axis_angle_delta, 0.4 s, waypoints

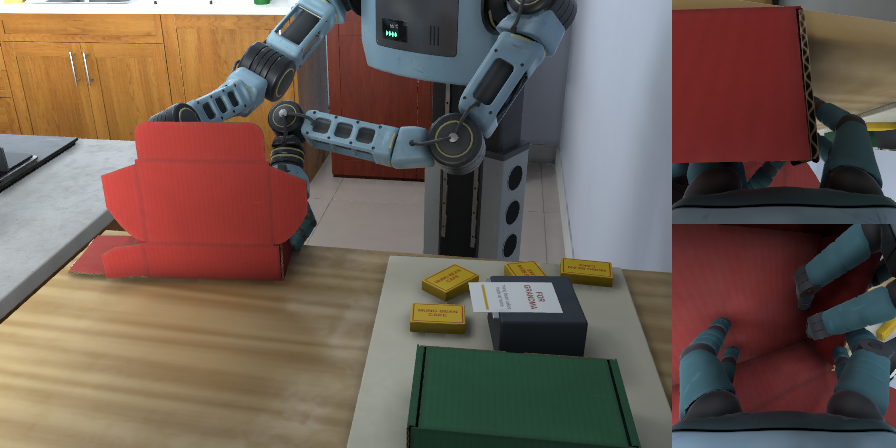R 544 -24 48, -23 39 -89, -57 69 45, 112, tips 19 -63 131, 19 68 129, -19 66 130, -19 -63 131. L 489 13 39, 53 43 -73, -62 79 1, 30, tips 18 23 131, 19 -23 131, -19 -23 131, -19 23 131. Base. Camera 1214 876 616, -63 -64 -44, -70 72 -3

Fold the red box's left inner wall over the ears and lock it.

right position: 0.0 0.0 -1.9; rotation: -0.73 -0.69 -0.01 5.1; gripper: 10.0; thumb: 0.0 -0.4 -0.1; index: 0.0 -4.3 0.6; middle: 0.0 -2.1 0.6; ring: 0.0 0.0 0.0
left position: 0.3 0.1 -0.1; rotation: -0.53 0.85 -0.05 0.1; gripper: 3.0; thumb: 0.0 0.0 0.0; index: 0.0 0.0 0.0; middle: 0.0 -0.1 0.0; ring: 0.0 0.0 0.0
